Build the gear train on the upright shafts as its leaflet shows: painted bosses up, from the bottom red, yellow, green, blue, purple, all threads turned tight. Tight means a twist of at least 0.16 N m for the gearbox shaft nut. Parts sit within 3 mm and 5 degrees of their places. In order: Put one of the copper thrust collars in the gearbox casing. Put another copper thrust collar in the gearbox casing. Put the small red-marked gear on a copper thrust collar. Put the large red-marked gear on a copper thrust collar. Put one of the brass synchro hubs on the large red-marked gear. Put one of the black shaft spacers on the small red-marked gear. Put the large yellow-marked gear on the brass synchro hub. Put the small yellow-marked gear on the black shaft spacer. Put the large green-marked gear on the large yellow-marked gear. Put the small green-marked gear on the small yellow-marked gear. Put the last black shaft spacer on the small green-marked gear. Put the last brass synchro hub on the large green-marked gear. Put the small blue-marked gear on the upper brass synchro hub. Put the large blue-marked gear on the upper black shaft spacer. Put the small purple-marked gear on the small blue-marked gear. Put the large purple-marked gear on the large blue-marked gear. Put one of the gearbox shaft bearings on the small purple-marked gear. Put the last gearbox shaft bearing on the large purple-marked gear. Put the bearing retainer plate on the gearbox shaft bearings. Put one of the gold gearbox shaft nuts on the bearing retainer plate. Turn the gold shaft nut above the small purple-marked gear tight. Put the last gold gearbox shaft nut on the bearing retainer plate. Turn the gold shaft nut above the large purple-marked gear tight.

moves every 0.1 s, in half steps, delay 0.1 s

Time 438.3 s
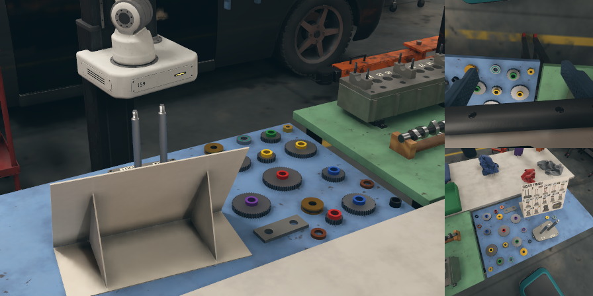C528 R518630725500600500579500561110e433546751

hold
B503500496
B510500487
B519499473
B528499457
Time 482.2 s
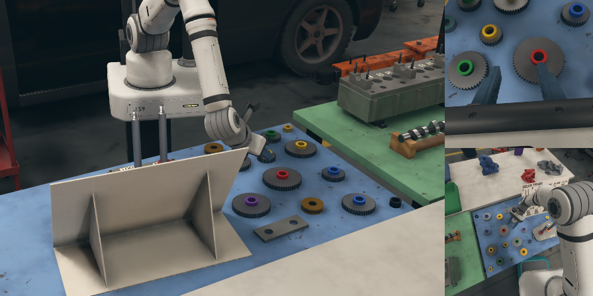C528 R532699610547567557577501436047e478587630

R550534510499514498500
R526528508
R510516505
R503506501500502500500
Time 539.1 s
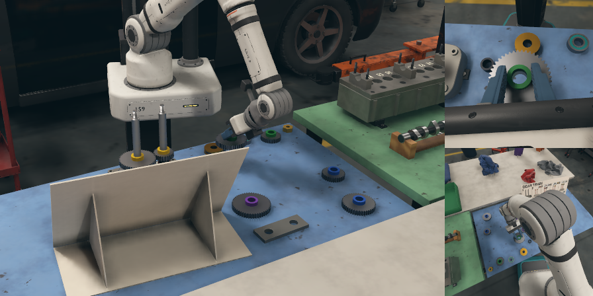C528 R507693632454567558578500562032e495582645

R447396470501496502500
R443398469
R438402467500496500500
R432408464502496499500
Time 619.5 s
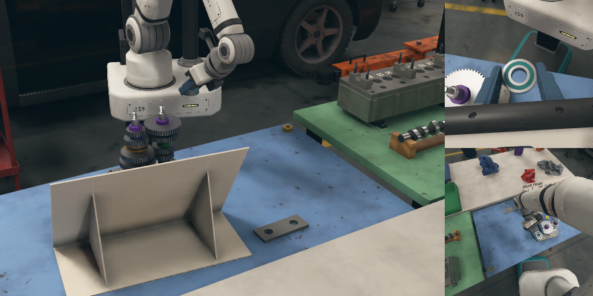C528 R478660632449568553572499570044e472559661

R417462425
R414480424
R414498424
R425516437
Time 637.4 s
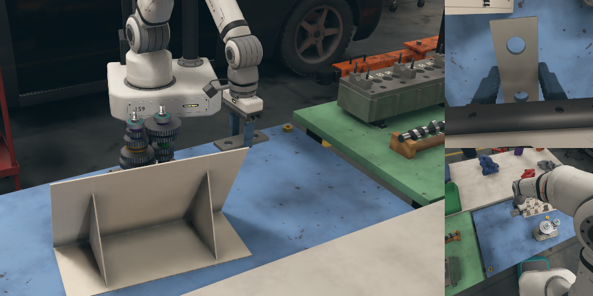C528 R512675588501600499449501586049e474564655

R395444534501502502500
R393448533
R391452534
R390458536
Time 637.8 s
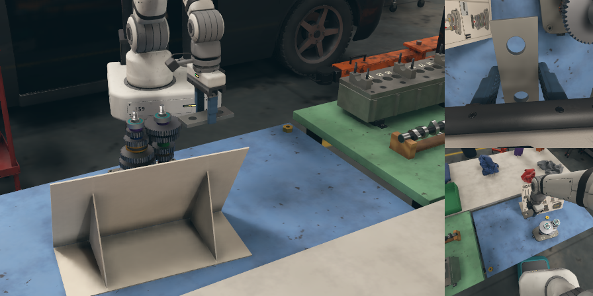C528 R490663595501600499450501587049e460554668

R389466541
R392476542
R408496539
R429512533
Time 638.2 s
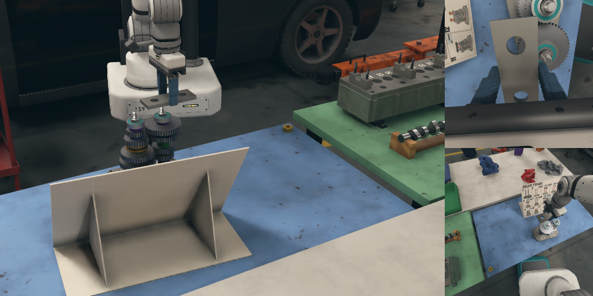C528 R466656603501600499450501587049e450548681

R456524520
R478526510
R492518503
hold
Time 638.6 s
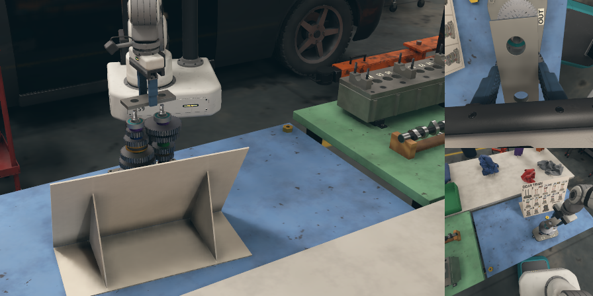C528 R456660608500600500450501587049e448548684

hold
hold
R500508500
R502516499
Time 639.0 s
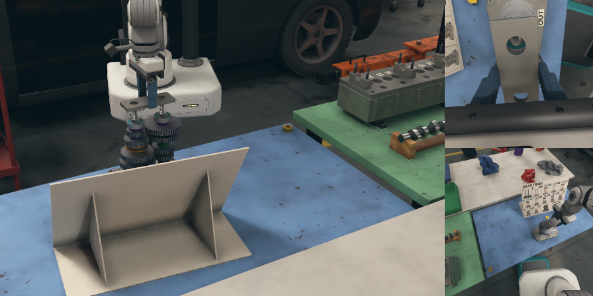C528 R455661608500600499450500587049e448548683

R502524499
R500526500
R499528503
R500526500500502500500
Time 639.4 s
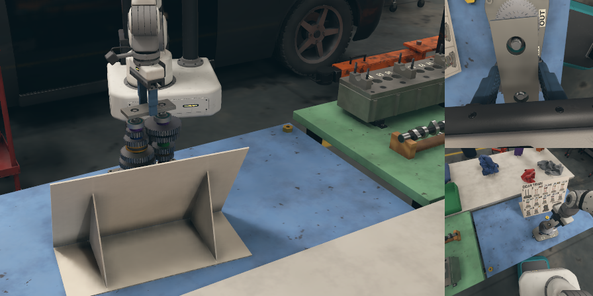C528 R456667608500600500450500587049e448549680

R500522500
R500514500
R500506500
hold
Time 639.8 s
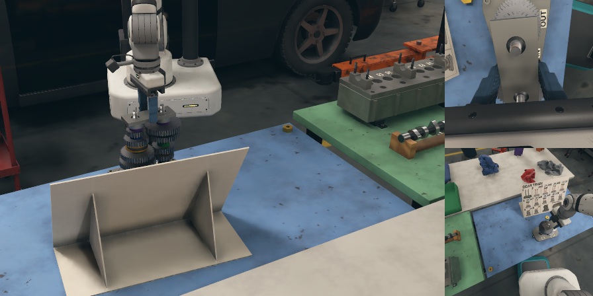C528 R456671608500600500451500587049e449550677

R500500500
hold
R500500500500500500510
hold
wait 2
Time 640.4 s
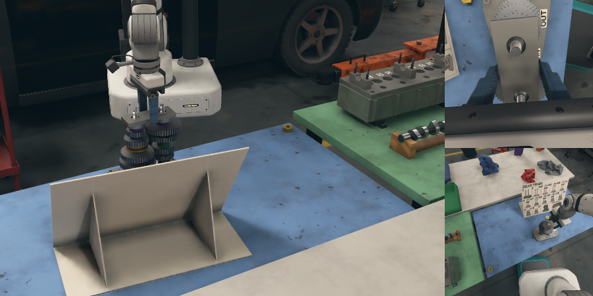C528 R456671608500600500451500587059e449550676

hold
hold
R501484502
R500466500
R502454489500496500500
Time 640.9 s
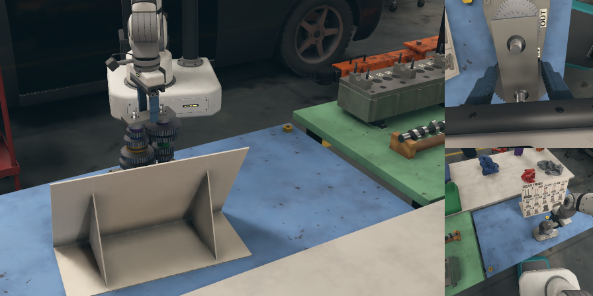C528 R456669608500600500451500587059e449549677

R507454472500494500500
R514464444500490500500
R517480420500484500489
R509508410500482500500
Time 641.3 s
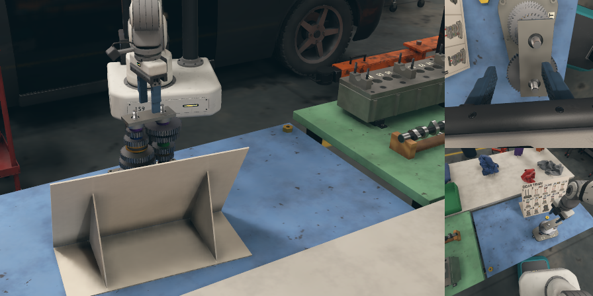C528 R458660599500600500445500584059e449549678

R500536409500480500500
R487562420500478500500
R478582431500476500500
R470596445497476499500
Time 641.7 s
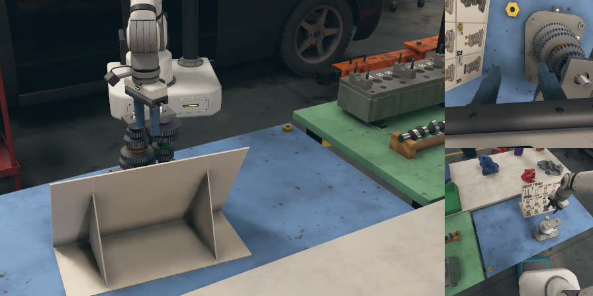C528 R457670581500600501433499574048e450557659

R465604459497478499500
R462608471498480501500
R465606478498480501500
R472592486500482500500
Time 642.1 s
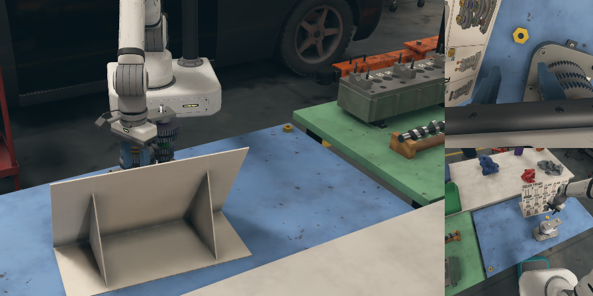C528 R450692572500600500421500562048e448568641

R478576493500486500500
R486556496498492501500
R493538498498494501500
R498520501
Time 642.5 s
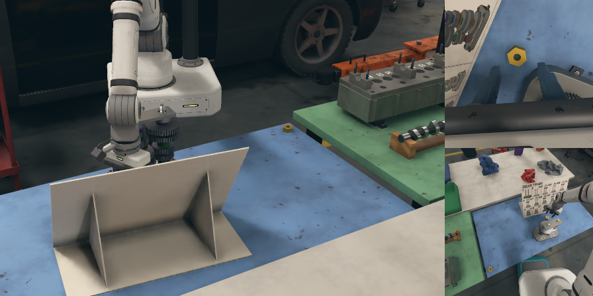C528 R446708570500600500416500554048e446578631

hold
hold
hold
hold
R501518497500494500500
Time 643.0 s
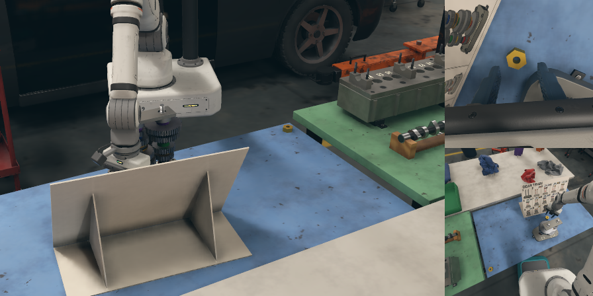C528 R446709570500600500415500553048e446579630

R503538497500488500500
R503546497500490500500
R501540497500494500500
R500532500
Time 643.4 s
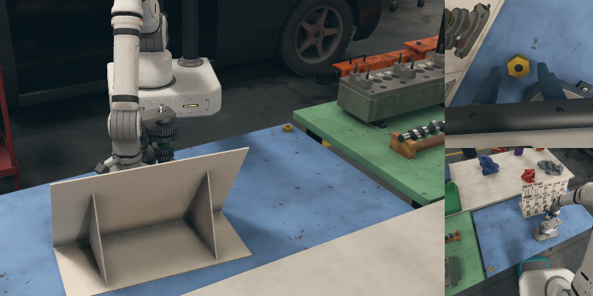C528 R446717569500600500412500548048e446583627

R500522500
R500512500
hold
hold
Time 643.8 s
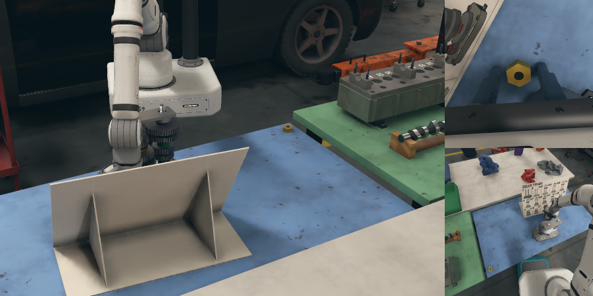C528 R446721569500600500412500547048e446587624

R501498502500500500465
hold
hold
hold
hold
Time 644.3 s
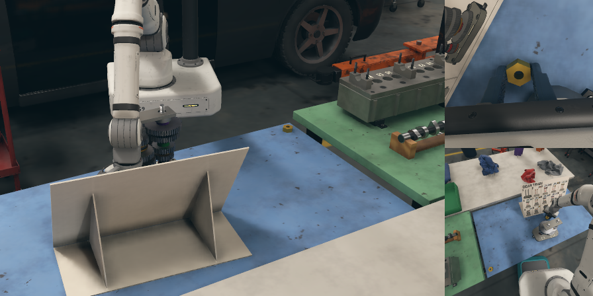C528 R446721570500600500412500547030e446587624

hold
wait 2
R500484500
R501464502
R511440507
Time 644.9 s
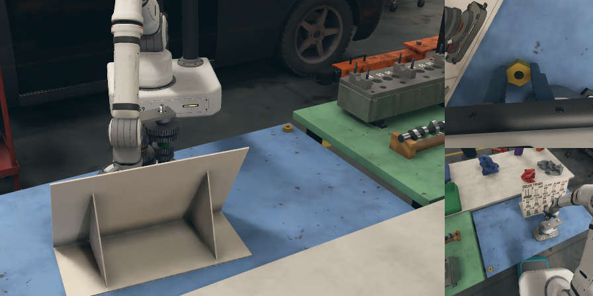C528 R446720569500600500412500547029e446586625

R521420512500498500500
R534406518500496500500
R540400524500496500500
R541396528500496500500
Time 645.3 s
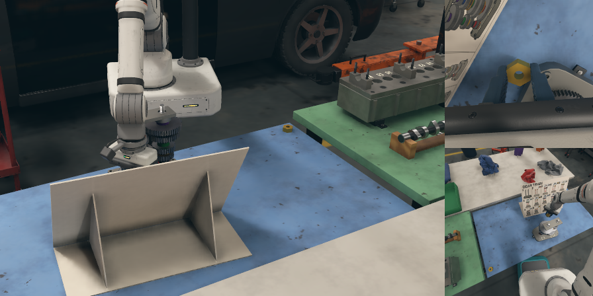C528 R451704572500600500411500546029e448575634

R539396533502496499500
R537398538502496499500
R533400546502494499500
R524402555
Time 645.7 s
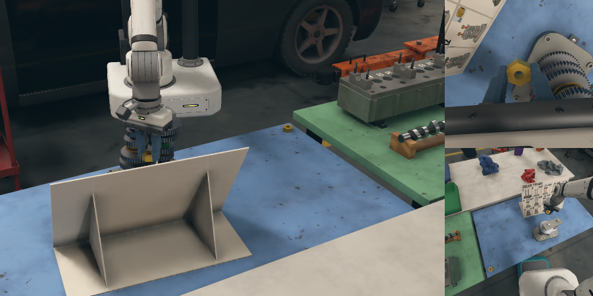C528 R459681579500600500410500543029e452562650

R514408565500496500500
R502418578500496500500
R490432588502496499500
R474458590
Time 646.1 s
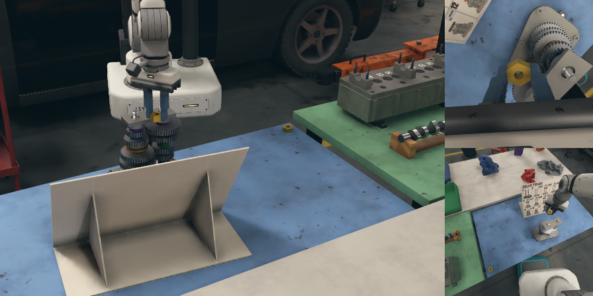C528 R463661593500600499408500540029e451552671

R461482581
R453502554
R457516528
R466520499
